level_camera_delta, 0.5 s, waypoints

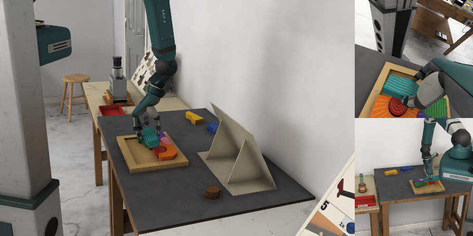R -76 470 1049, 28 93 -23, -96 28 -5, 25, tips 15 19 124, 15 72 126, 7 45 63. Base. Camera 557, 2 36 93, 100 -4 0

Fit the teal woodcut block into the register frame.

R498523483503487511485t501513498i502487497m500500501 B500500500
